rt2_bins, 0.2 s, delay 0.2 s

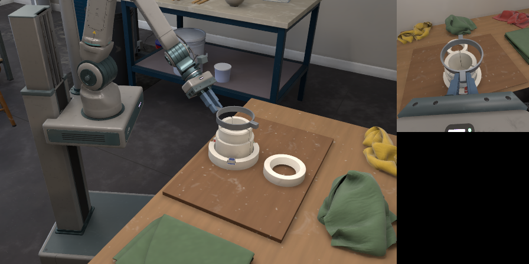R 499 -141 976, 63 -45 -63, -58 -82 1, 15. Base. Camera 533 -1280 1615, -7 84 -54, 100 9 1

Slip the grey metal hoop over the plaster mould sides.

0 128 128 127 128 128 128 254 128 128 128
